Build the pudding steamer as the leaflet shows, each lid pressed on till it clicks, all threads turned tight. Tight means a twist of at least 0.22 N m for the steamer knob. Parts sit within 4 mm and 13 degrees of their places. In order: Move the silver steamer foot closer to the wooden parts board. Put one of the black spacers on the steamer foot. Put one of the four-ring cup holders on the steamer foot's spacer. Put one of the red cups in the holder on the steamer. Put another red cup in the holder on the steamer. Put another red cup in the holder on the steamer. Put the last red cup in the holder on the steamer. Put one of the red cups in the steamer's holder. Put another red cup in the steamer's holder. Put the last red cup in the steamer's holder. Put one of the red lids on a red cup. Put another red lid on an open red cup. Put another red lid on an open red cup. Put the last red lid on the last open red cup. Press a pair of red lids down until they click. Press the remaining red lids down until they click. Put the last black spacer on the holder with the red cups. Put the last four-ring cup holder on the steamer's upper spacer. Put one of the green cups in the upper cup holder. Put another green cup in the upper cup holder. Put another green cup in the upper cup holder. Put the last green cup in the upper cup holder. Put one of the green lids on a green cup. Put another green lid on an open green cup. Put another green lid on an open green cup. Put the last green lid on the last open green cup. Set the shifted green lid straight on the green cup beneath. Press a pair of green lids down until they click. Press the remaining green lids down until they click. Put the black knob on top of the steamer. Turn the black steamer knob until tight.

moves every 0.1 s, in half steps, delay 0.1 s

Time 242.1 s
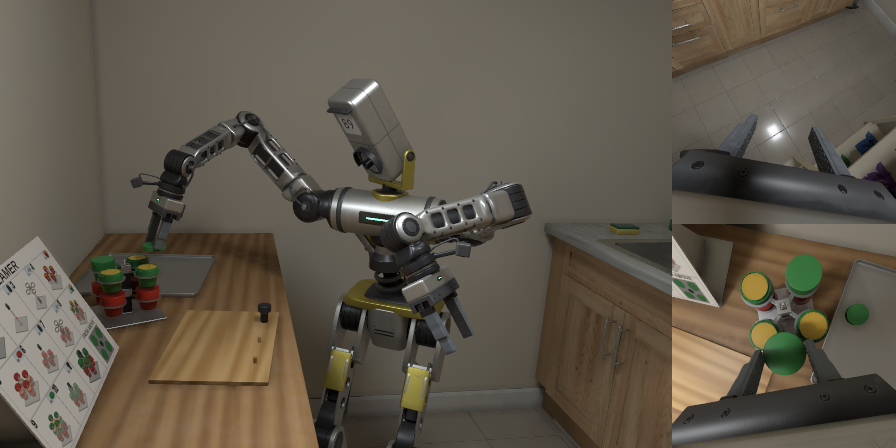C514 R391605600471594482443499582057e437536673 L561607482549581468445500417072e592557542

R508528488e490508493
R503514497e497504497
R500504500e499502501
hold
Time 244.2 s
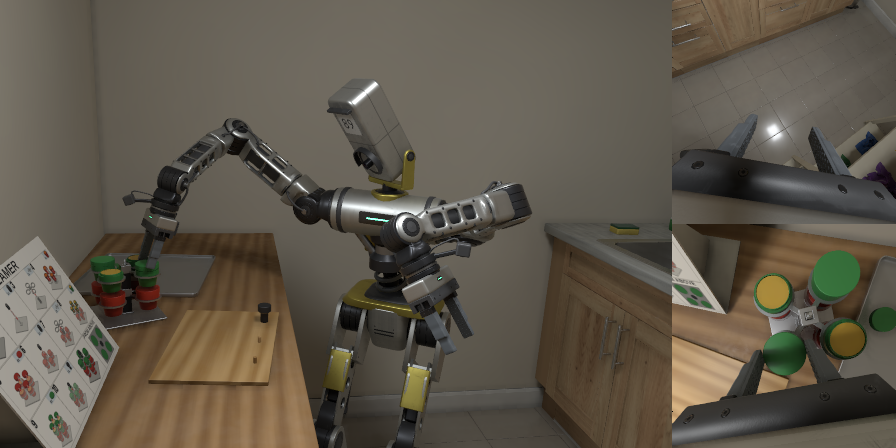C514 R388614592472594481444500583057e430540665 L561607482549581468445500417072e592557542

hold
hold
R500486500
R500462500
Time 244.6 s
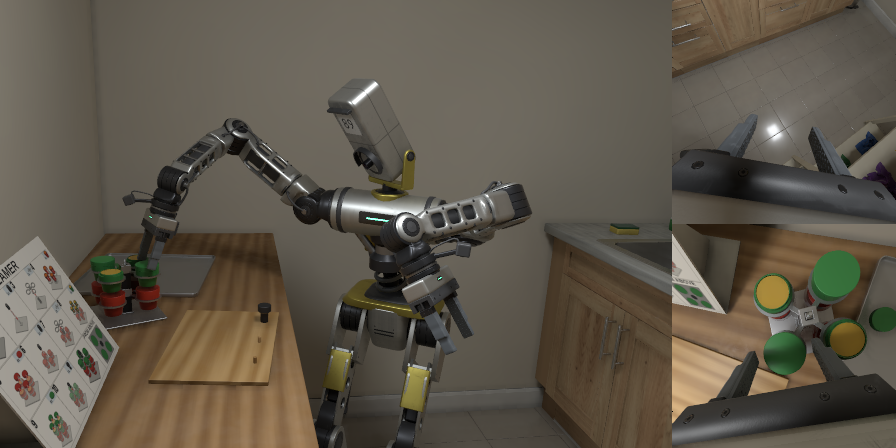C514 R388613592472594481444500583074e430540665 L561607482549581468445500417072e592557542

R489450517500498500500
R466458548500496500500
R446476575500494500500
R436492588500490500500
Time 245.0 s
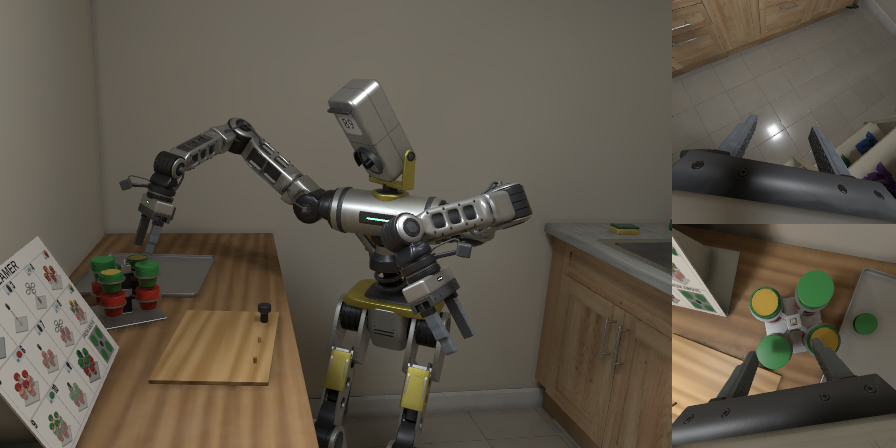C514 R383605598472594480443500582074e432540670 L561607482549581468445500417072e592557542

R433502591500490500500
R432506593500490500500
R432512593501490501500
R432520593501490501500
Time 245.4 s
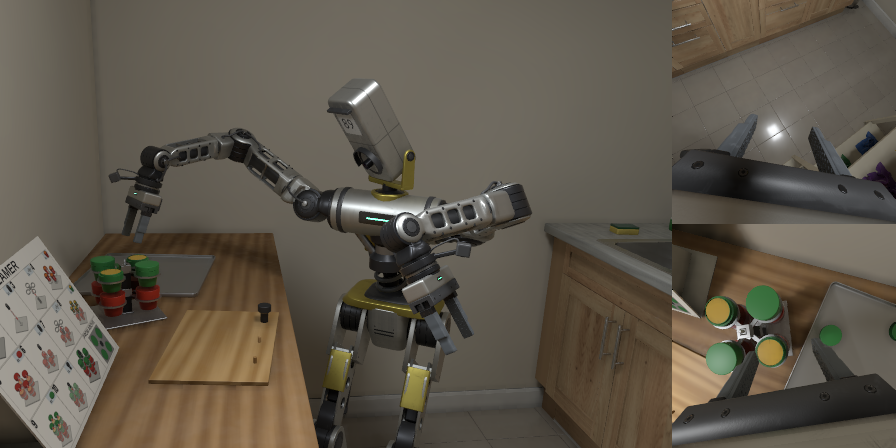C514 R369605618474594478436501577074e431548683 L561607482549581468445500417072e592557542

R436538585501492501500
R446562575500492500500
R459584558
R473596538501498501500
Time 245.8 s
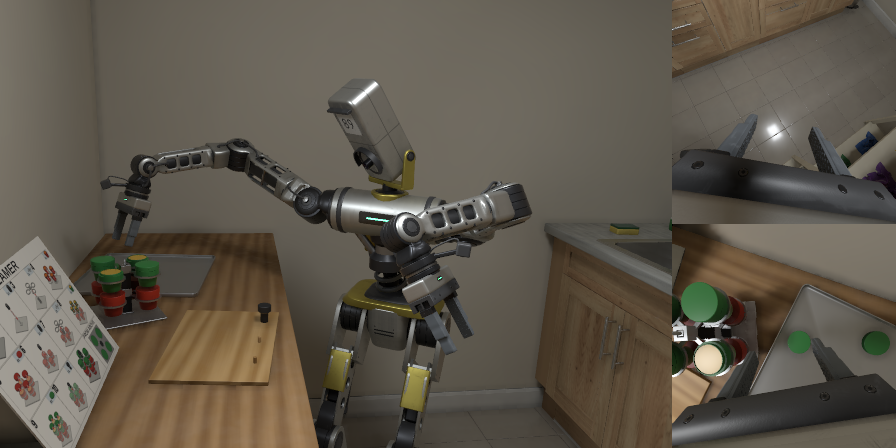C514 R356618636475594476431501573074e429558690 L561607482549581468445500417072e592557542

R485590519501498501500
R495570509
R500544503
R500520500
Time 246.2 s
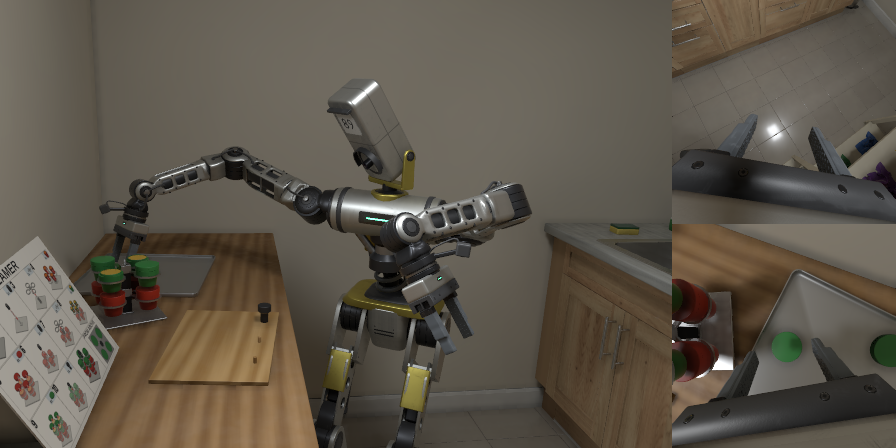C514 R354633639475594476431500572074e427563689 L561607482549581468445500417072e592557542

R500506500
R500502500
hold
hold
R499516499
